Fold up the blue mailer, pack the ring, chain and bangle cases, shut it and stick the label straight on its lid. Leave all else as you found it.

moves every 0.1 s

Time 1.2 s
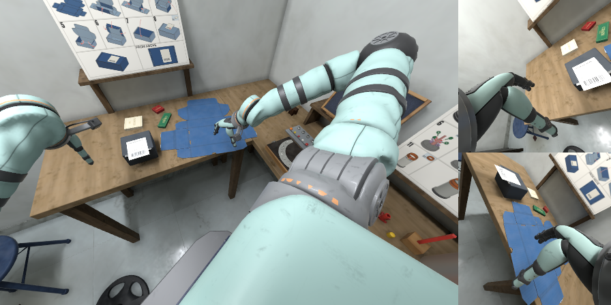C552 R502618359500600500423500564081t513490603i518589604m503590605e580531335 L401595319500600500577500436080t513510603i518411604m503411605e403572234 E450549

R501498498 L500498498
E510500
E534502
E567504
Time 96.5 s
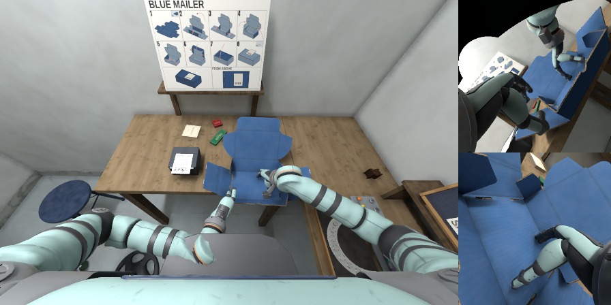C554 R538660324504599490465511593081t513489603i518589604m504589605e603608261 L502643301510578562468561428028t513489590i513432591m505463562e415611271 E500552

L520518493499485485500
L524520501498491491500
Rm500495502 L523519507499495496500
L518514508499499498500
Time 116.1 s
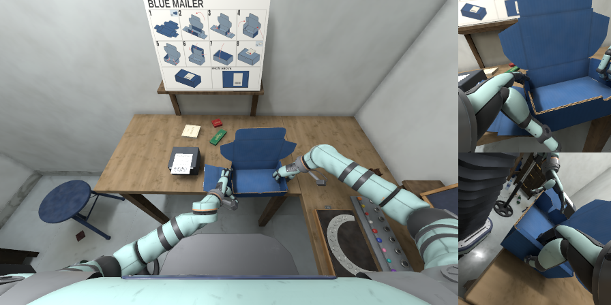C554 R556657327504600499400504507009t513528604i518549604m503551604e613594267 L506655320560576525519517403080t513528592i519394593m502392593e423623245 E500552

R499498499500500498500t502526489i499487495m500493497 Li492496496
R500498499501500503500t504536480i498480490m501489495 Lm507512505
R500497499501500508500i499480490m501489495
R501497499501500510500t505532481 Lm508512505
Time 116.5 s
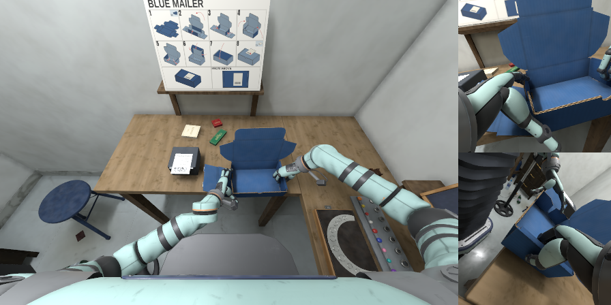C554 R556657326501600500400501507003t513532603i518547604m504550604e613595266 L506655320560576525519517403080t513528592i519394593m502392593e423623245 E500552

R501498500501500511500 Li492495495
R500498499501500511500
R500497499501500511500t505531482i500479489m500488494 Li491495495m508513505
R500498499501500509500
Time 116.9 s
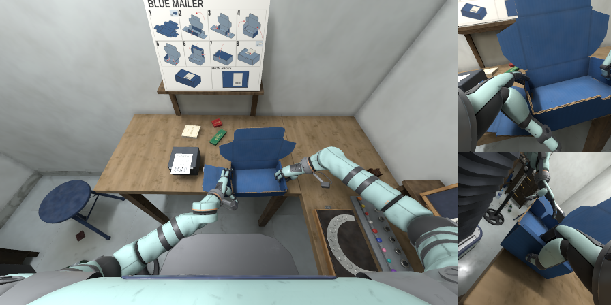C554 R556656327484599501402484507003t513533603i517548604m504550605e613597263 L506655320560576525519517403080t513528592i519394593m502392593e423623245 E500552

R499498500500500502500
R498499500500500495500 Li491494495m509513505
R497499499500500490500 Lm509514505
R497499499500501490500
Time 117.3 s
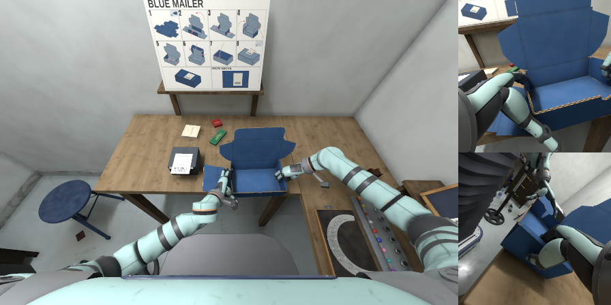C554 R556656327489599501401489507003t513533603i517548604m504550605e613597264 L506655320560576525519517403080t513528592i519394593m502392593e423623245 E500552

Li490494494
R499498500
Lm509515505
Lm510515505
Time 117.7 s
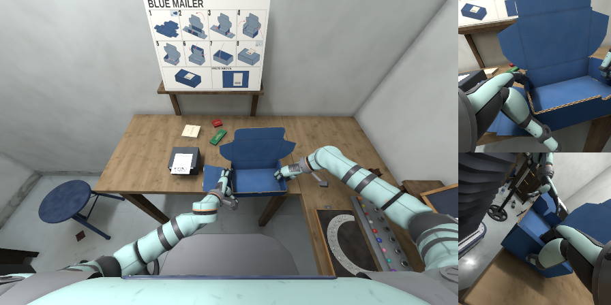C554 R556656327493600501401493508003t513533603i517548604m504550605e613596264 L506655320560576525519517403080t513528592i519394593m502392593e423623245 E500552

R499499499 L500494498
R499501499 L500484496i490494493
R498501499499500499500 L500475495i489493493m510515505
L500473495e496498503
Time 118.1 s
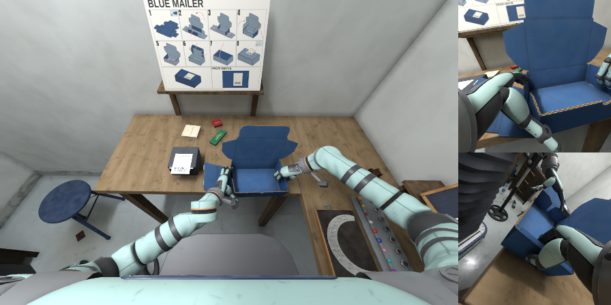C554 R556657327493600500401493508004t512532603i517547604m504550604e613596265 L506648319560577524519516403080t513528592i519396594m502393593e423623244 E500552

R499499499500500500500 L502477495501503501500t500496503i496501501m505510505e494496508
L504485497502509503500t500491507i498507506m503512508e490494516
L506492498504516506500t500489507i499510507m502512508e484490527
L510493498506524509500t500491506i499511507m503512508
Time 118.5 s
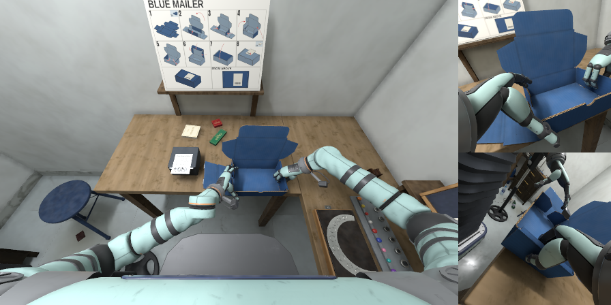C554 R556657327493600500401493508003t513532603i516547604m504549604e613596265 L509643318557580517500521402080t512519598i518404600m503403600e419621251 E500552

L511492499506528511500t500494503i500513506m501511506
L512492498507529512500t500496502i500514504m500511504
L512492497507529512500t500496502i500512502m500511502
L512491497506529512500t500494503i500510501m500511501e494459557
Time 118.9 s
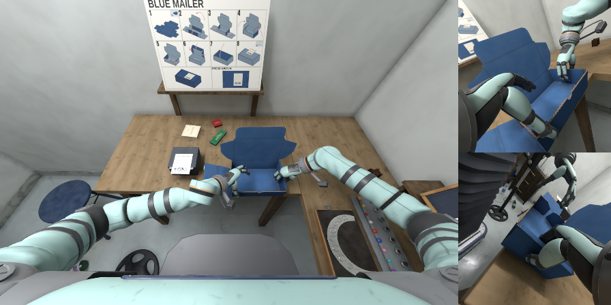C554 R556657327493600500401493508003t513532603i516547604m504549604e613596265 L515641316546589504455527415080t512513602i518420606m503416605e412609272 E500552

L512491498506529513500t500493503i500511500m500512500e500453558
L512492498507529513500t500489502i500511500m500512500e508450554
L513492497507529512500t500489501i500510500m500512500
L515492496506529512500t500490500i500511500m500512500
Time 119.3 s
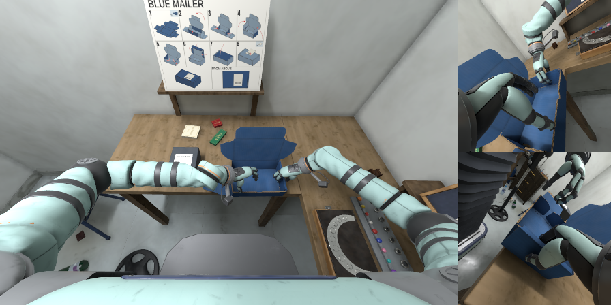C554 R556657326493600500401493508003t513532603i516547604m504549604e613596264 L520638315528596498419523445056t513501605i518433606m503431605e415589295 E500552

L517492496506529513500t500489500i500505500m500511500
L519492497506529513500t500489500i500505500m500505500
L526495498506526512500t500488500m500503500
L535499500505519509500t500489500
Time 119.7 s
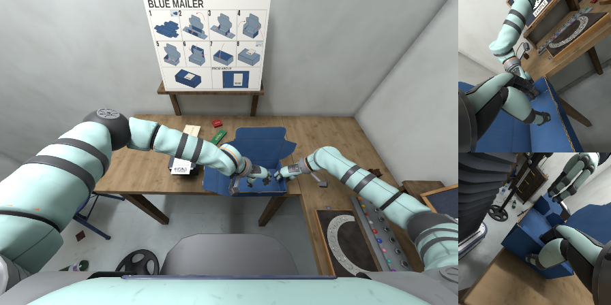C554 R556657326493600500401493508003t513532603i516547604m504549604e613596264 L532637314509600500401508486035t512487605i518439606m503439605e441560312 E500552

L541503501503512505500t500499499i500503499m500502499
L543507501t500499500i500501500m500501500
Rt507531482i500479489 L538509502e549497492
L527509502t501493500i500503500m500501500e535504492
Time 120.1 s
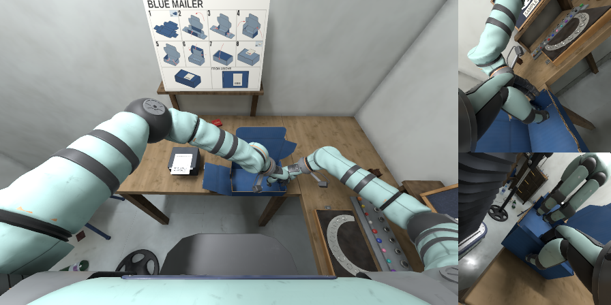C554 R556657326493600500401493508003t513532603i517548604m504549604e612596264 L547641316507600500401507491033t513486605i518440606m503440605e459557310 E500552

L517507501t500498500i500499500m500499500e519510493
L507503500t500497500m500499500e507509496
Li500498500
hold
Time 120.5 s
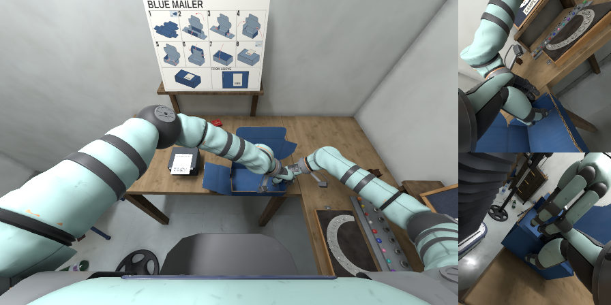C554 R556658326493600500401493508003t514532603i517548604m504549604e612596264 L550643316507600500401507490030t513482605i518439606m503439605e463560309 E500552

hold
hold
hold
L498498497
L497498497
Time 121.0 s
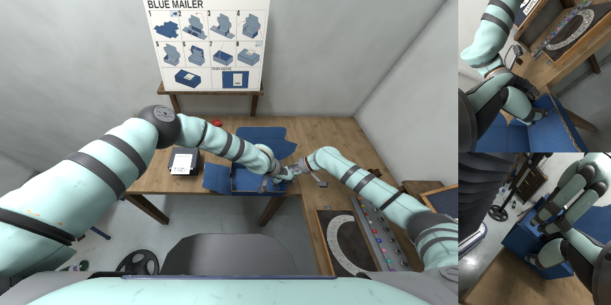C554 R556658326493600500401493508003t514532603i517548604m504549604e612596264 L550643316507600500401507490030t513482605i518440606m503439605e463560309 E500552

hold
hold
R499500499
R499502499
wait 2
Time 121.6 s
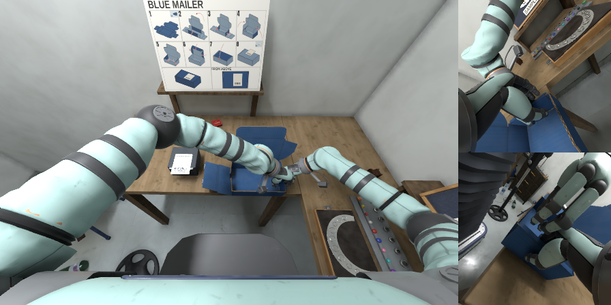C554 R556658327493600500401493508003t514532603i517548604m504549604e612596265 L550643316507600500401507490030t513482605i518440606m503439605e463560309 E500552

hold
Rt504526487i499483492m499491495 L499504499500503501500e502505499
Rt503522490i499486493m499492496 L499508499500506500500e502511498
R499502499t503519492i499488495m500493497 L499507499e499512498
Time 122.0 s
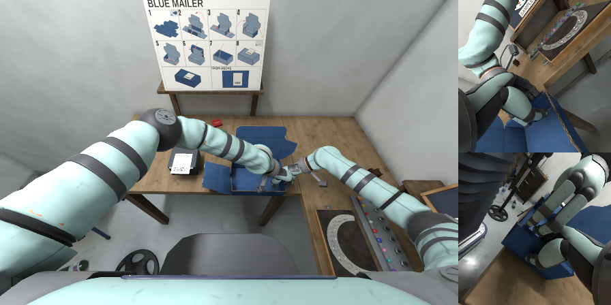C554 R556657327493600500401493508004t514532604i517548604m503549604e612596265 L550645316507600500400507496030t513482605i518440606m503439605e463562309 E500552

R499503499t503517493i499489495m500495498 L499505499e498511497
Rt503516494m500496498 L499505499e498510497
Rt503515495i500490496 L499507499
Rt503514495 Lm500500501
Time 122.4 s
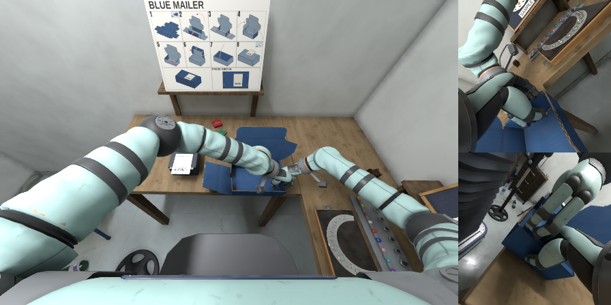C554 R556658327493600500401493508004t513531604i517548604m502549604e613596265 L550646316508600500400508496029t513482605i517440605m503440605e463566309 E500552

Rt503514495i500491496m501497499 L498507499m500499501
Rt503513495
Li501498501m500498501
Rt502512496i500491497
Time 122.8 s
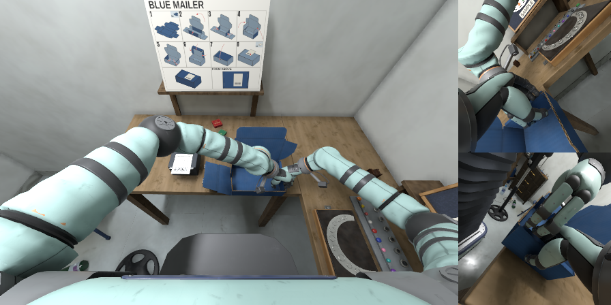C554 R556658327493600500401493508005t514532604i517548604m503550604e612597265 L550646316509600500400509495029t513482605i518440605m504441605e462566309 E500552

Rm500496498 L498507499
Rt502509497i500494498m500497499 L498508499m500497501
Rt501503499i500498499m500499500 L498509499
R498502499t500500499i499500500m500501500 L498510499i500498501
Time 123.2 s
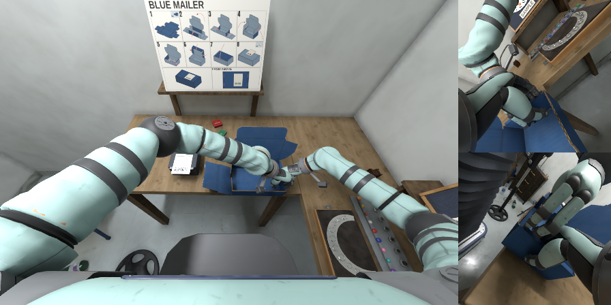C554 R556658327493600500401493508006t513530604i518548604m503550604e613597265 L551646316509600500401509495029t513482605i518440605m504440605e462566309 E500552

R497502500t500499500i499501500m500501500 Lm500497502
R497501500t500501500 Li500498501
R497500500t500501500i500501500m500501500
R497499501t501499499i500504500m500504500 Lm499496502
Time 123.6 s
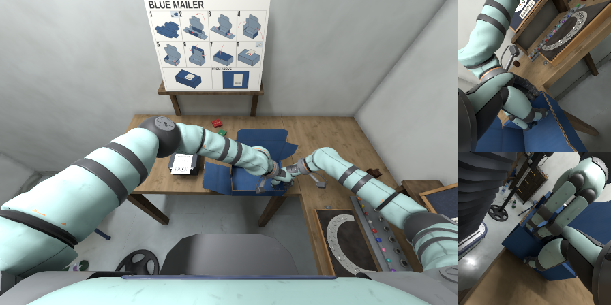C554 R555659327493600500401493508011t513527605i517549604m503551604e612597266 L550647316509600500401509495029t513482605i518440605m504441605e462566309 E500552

R497499501i500502500m500503500 Li500497501
Rt501500499
Lm499495502
R500499500t501502499
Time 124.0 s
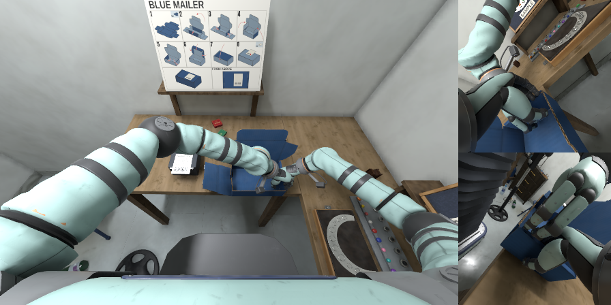C554 R555659327493600500401493508015t513524604i517551604m503554604e612597266 L550647316509600500401509496030t513482605i518439605m503440605e462566309 E500552

Rt501503499
Li500498502
Rt500504500
L498509500501500503500m500496501
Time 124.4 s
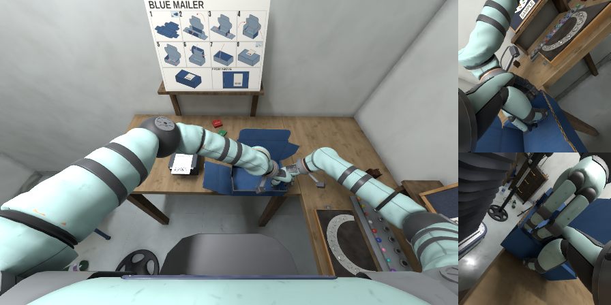C554 R555659327493600500401493508015t513525604i517551604m503554604e612597266 L551647316510600500401510496032t513482605i518437606m503438606e462566309 E500552

Li500500501
Rt501505499 Li500502500
Lm500499500
Li500504499
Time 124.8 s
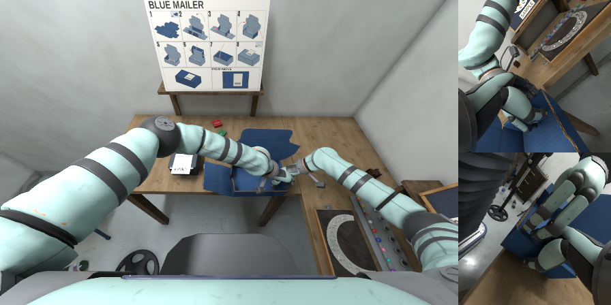C554 R555659327493600500401493508014t513526604i517551604m503554604e612597266 L551647316510600500401510496033t513482605i518435606m503437606e462566309 E500552

Li500505499m500501500
Rt501504499 Li500506499
Rt501504499
Li500504500
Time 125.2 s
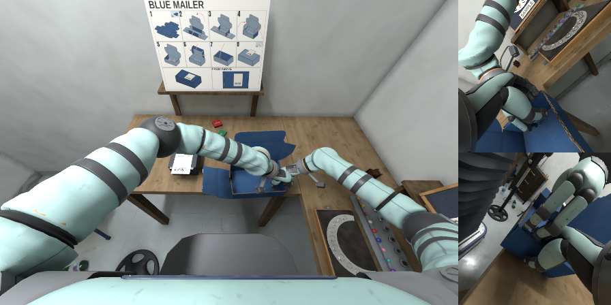C554 R555659327493600500401493508012t514527604i517551604m503554604e612597266 L551647316509600500401509496028t513482605i518440605m503442605e462566308 E500552

hold
Lm500495501
R500499500t499498501i501498501m500497501 L498508500i499502501
R501499500t499497501 L498506500m500494501
R502499500i501497501m500496501 L498505500m500494502
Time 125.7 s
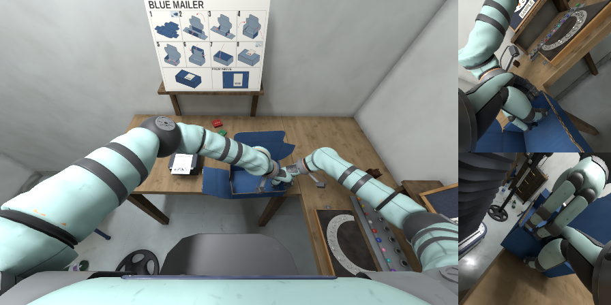C554 R555659327493600500401493508012t513526604i518550605m503552605e612597266 L551647316509600500400509496028t513482605i518440605m503441605e462566308 E500552

R503499500i500496500m500495500 L498504500m500494502
R503499499i500495500m500499500 L498504499i500501501
Rt500506499i499497499m501498499 L498504499i500500501
R500500499t501517494i499490495m501495497 L498502499
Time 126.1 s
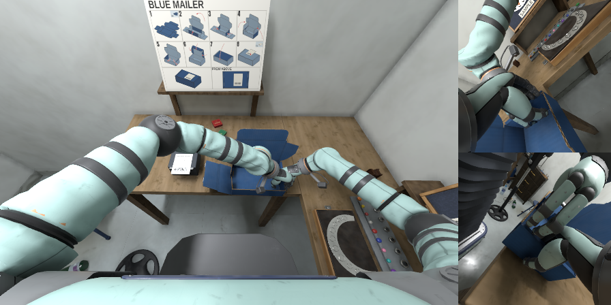C554 R556659327493600500401493508010t513526604i518548606m503550606e612597265 L550646316508600500400508496030t513482605i518441606m504438606e463565308 E500552

R500501499t503529487i499482490m501491495 L498498499m500498501
R500502499t505533482i499478487m500488494 L499495499
R499502499t505531483 L499491499i500499500m500501500
R499503499i500477488 L486485499i500499499m500503499
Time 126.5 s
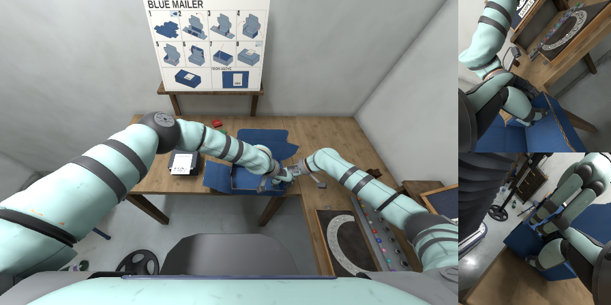C554 R556659326493600500401493508003t513531603i517546604m502547604e612597264 L550644316507600500400507496031t513482605i518440606m504436606e462563309 E500552

L463479499
L453480501t500504500i500495499m500498499
L460489503t500508500i500492500m500494500
L462497506499501500500t500507500m500494500
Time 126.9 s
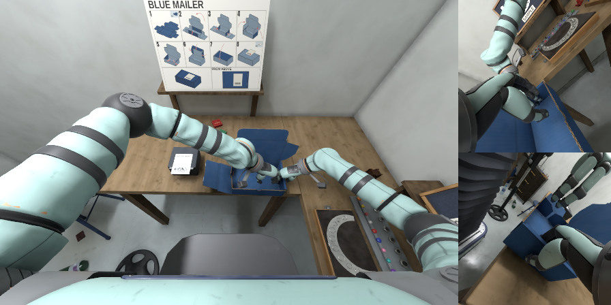C554 R556660327493600500401493508003t513531603i517546605m502547604e612597265 L534638317507600501400507495036t513485605i518436605m504436605e447555313 E500552

L454499510499501499500
L446498512e452494498
L443498512500501499500e444505493
L443499511500501499500
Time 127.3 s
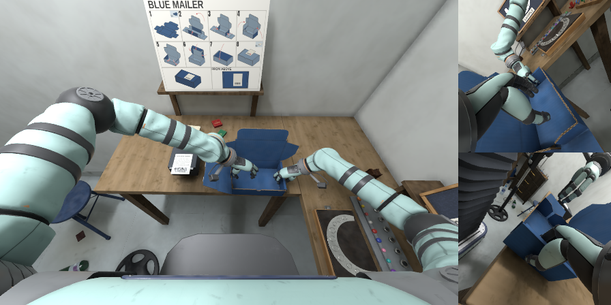C554 R556659327493600500401493508003t513531603i517546605m502547604e612597265 L512637323509600501400509497044t513489605i518432605m504432606e427553312 E500552

L443499511499501498500
L442499507499500496500
L441500500500499492500
L441501495500499489500
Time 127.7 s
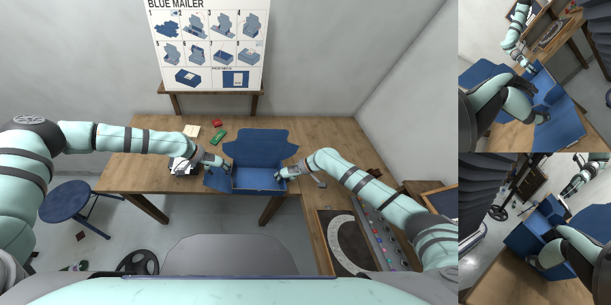C554 R556659327493600500401493508003t513531603i517546605m502547604e612597264 L487637325516599501401516497044t513489605i518432605m504432606e400563299 E500552

L441502492500498487500
L447512491501498486500e463534445
Rt504531482 L458530494501499484500
L472537497501499485500e500552460
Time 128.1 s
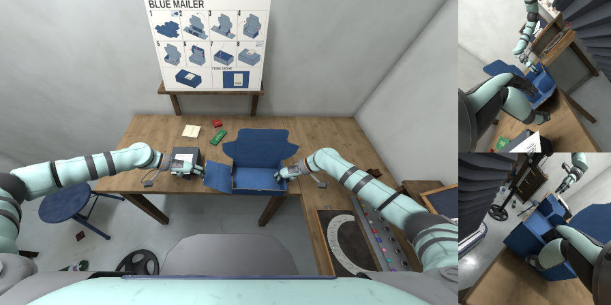C554 R557659327493600500401493508003t513531603i517546605m502547604e612597265 L466643323537593502407537495044t513489605i518432605m504432606e384579276 E500552

L485534498501499489500e511547471
L494524498500500494500e512532482
L498511499
L500502499500499500500
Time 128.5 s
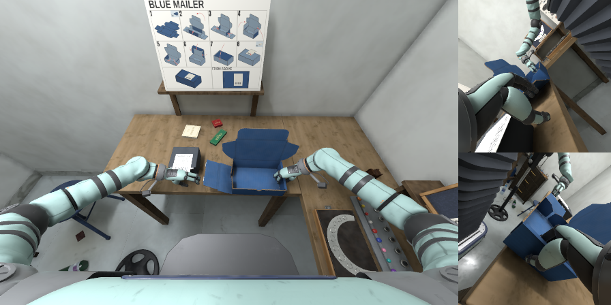C554 R557659327493600500401493508003t512531603i517546605m502547604e612597265 L462654322547588502412547495044t513489605i518432605m504432606e388593268 E500552

hold
L500499500
L503500500500501500500
L508501501500502500500
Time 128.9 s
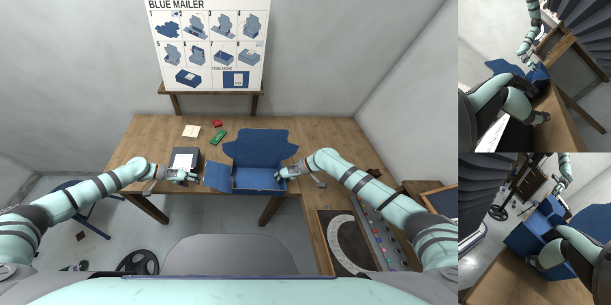C554 R557659327493600500401493508003t512531603i517546605m502547604e612597265 L463654322547588502412547495044t513489605i518432605m504432606e388593268 E500552

L514498501501502500500e508507503
L520492500e507507502
L522487501500501500500
L520484503
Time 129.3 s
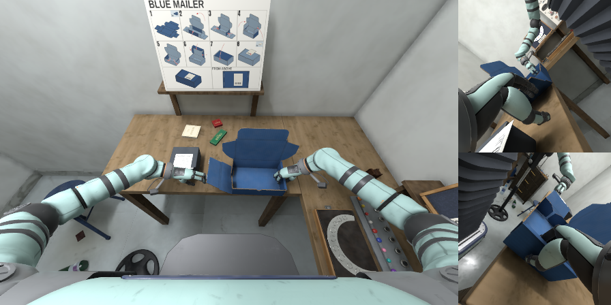C554 R557659327493600500401493508003t512531603i517546605m502547604e612597265 L470651323547588502412547497044t513489605i518432605m504432606e391595270 E500552

L520482506
L519483508
L519484510
L520485510
